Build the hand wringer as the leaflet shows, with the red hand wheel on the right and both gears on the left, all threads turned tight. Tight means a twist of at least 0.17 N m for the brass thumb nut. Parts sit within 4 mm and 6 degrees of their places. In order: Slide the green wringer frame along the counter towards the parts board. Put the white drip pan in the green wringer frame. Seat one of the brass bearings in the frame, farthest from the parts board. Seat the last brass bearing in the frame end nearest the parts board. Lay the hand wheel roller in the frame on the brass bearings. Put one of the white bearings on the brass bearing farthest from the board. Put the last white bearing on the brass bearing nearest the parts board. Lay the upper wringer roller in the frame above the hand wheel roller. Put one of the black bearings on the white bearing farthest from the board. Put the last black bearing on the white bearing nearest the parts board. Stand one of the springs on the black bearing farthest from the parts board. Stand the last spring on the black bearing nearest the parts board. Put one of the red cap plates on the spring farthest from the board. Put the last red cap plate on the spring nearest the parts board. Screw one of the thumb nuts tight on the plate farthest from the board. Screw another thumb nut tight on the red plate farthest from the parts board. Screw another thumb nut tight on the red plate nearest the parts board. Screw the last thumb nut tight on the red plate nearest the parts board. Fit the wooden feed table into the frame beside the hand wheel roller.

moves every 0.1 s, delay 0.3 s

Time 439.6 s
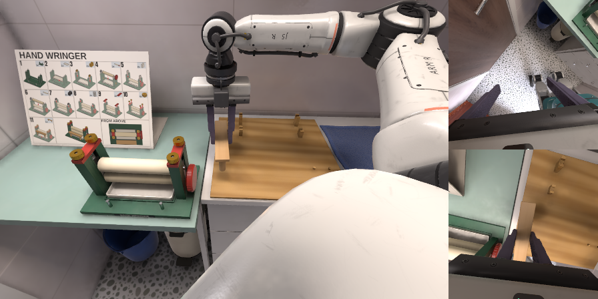C542 R496588358500600500600500509035e571522342 L403542221500600500567500574128e415488147 E452542

R472462479500473500500
R471465478500473500500
R470469477500473500500
R468475475499473500500e468482495
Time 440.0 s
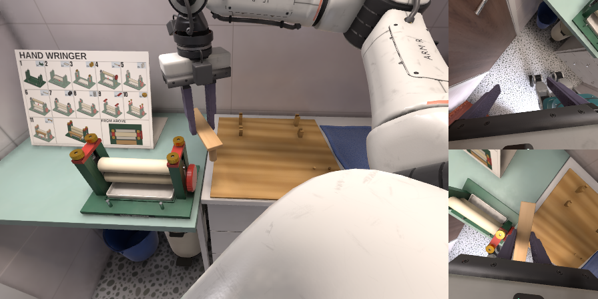C542 R484572349500600500588500548035e560514343 L403542221500600500567500574128e415488147 E452542

R465481474499473501500e466484494
R462487472500473501500e463488493
R461494471500473500500e461492492
R461500470500474500500
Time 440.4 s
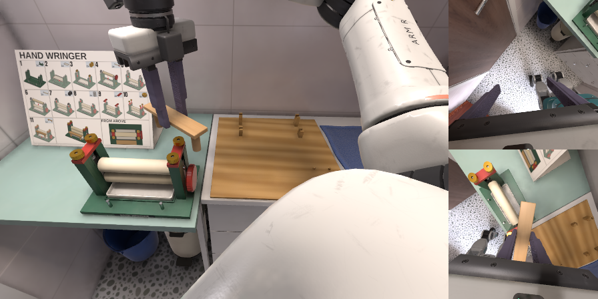C542 R471559338501600500561500579035e546505342 L403542221500600500567500574128e415488147 E452542

R462507472500475501500
R469519477500480501500
R477531483500485501500
R487542490499491501500
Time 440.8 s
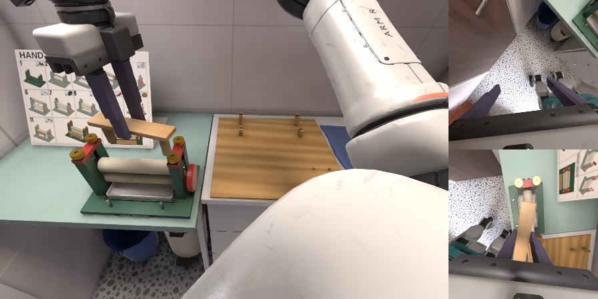C542 R454557325501600500525500597035e529501338 L403542221500600500567500574128e415488148 E452542

R494549496499496501500
R498549499e498517507
R500544500
R500533500
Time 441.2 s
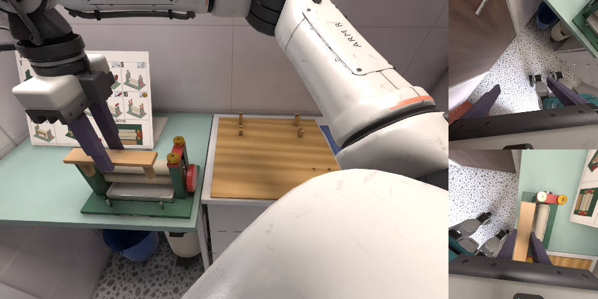C542 R446572319501600500505500600035e518506337 L403542221500600500567500574128e415488148 E452542

R500522500
R500511500
hold
hold
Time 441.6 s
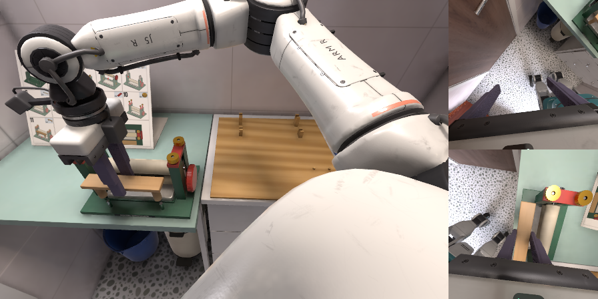C542 R445590319500600500505500600035e517514340 L403542221500600500567500574128e415488147 E452542

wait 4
R501500500
R502502500501499500500
R502504500
R501505500
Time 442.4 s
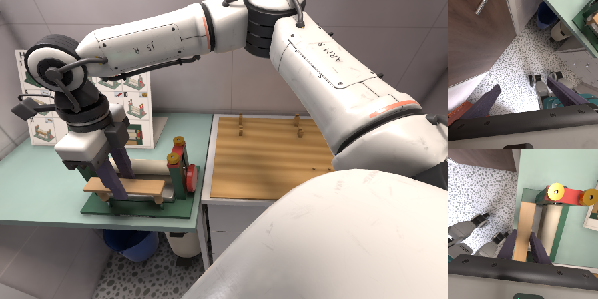C542 R445591319500600500505500600035e517515340 L403542221500600500567500574128e415488147 E452542

R500506499
R500506499
R500506500
R500506500
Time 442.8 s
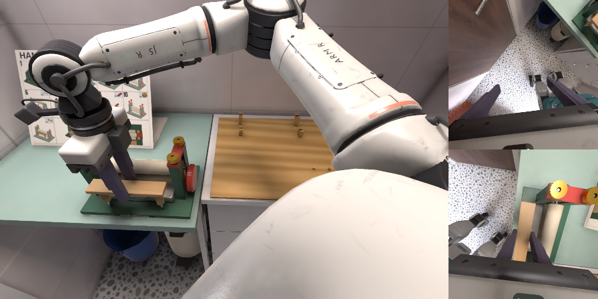C542 R446593319500600500504500600035e517515340 L403542221500600500567500574128e415488147 E452542

R500505500
R500505500
R500506500
R500506500
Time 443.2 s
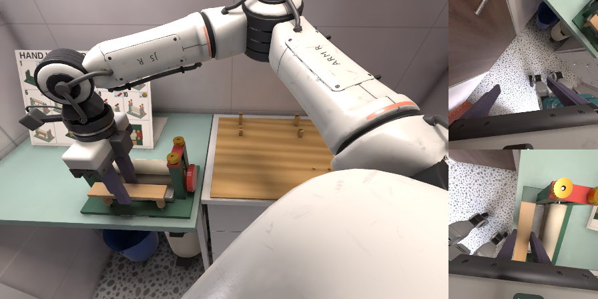C542 R446596319500600500504500600035e517517341 L403542221500600500567500574128e415488147 E452542

R500506500
R500505500
hold
hold
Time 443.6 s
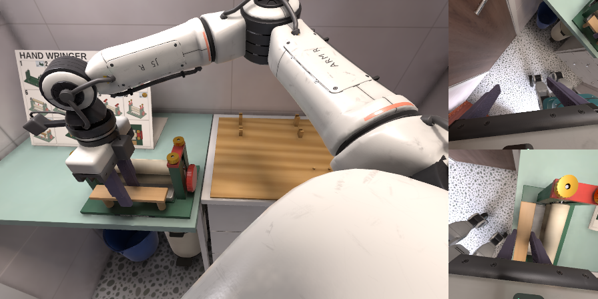C542 R446598319500600500504500600035e517518341 L403542221500600500567500574128e415488147 E452542

R500500500500500500511
hold
hold
hold
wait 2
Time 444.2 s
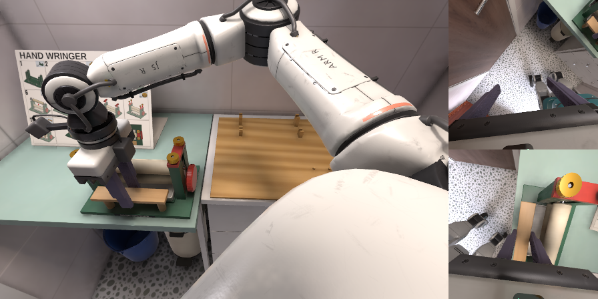C542 R446599319500600500504500600035e516518341 L403542221500600500567500574128e415488147 E452542

R500491500
R500479500
R500465498
R501456494
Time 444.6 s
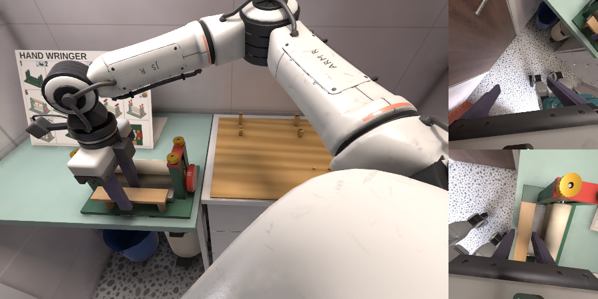C542 R446599319500600500504500600046e516518341 L403542221500600500567500574128e415488147 E452542

R503453485
R505456475499500499540e500475489
R506464466499500499540
R506473463500500499540
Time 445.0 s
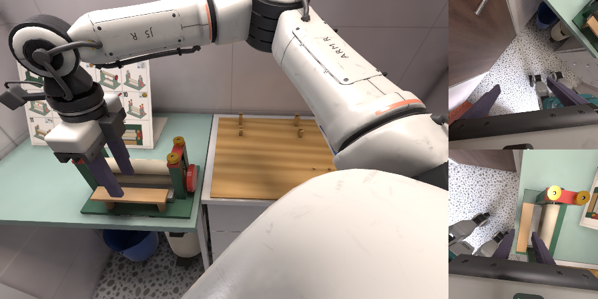C542 R446583317499600500504500600046e518513340 L403542221500600500567500574128e415488147 E452542

R506483469500500500540
R504491479
R502496489
hold
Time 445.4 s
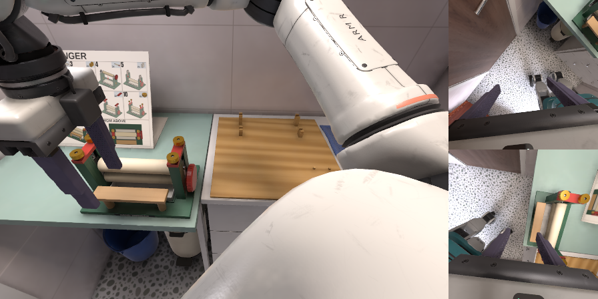C542 R449568303500600500504500600082e517503335 L403542221500600500567500574128e415488148 E452542

hold
hold
hold
hold
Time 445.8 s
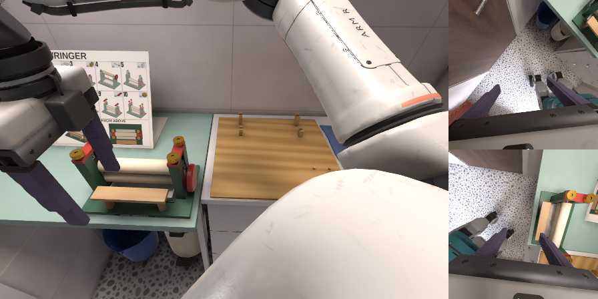C542 R450567298500600500504500600089e516501333 L403542221500600500567500574128e415488148 E452542

hold
hold
hold
hold
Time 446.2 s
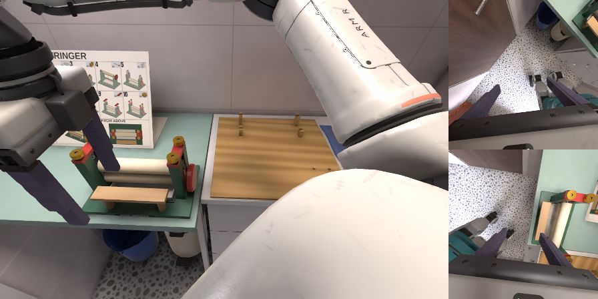C542 R450567298500600500504500600089e516501333 L403542221500600500567500574128e415488147 E452542

hold
hold
hold
hold
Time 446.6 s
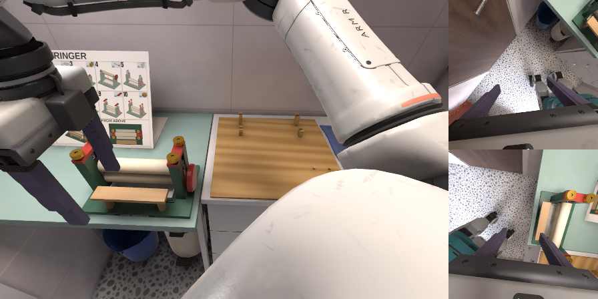C542 R450567298500600500504500600089e516501333 L403542221500600500567500574128e415488147 E452542

done
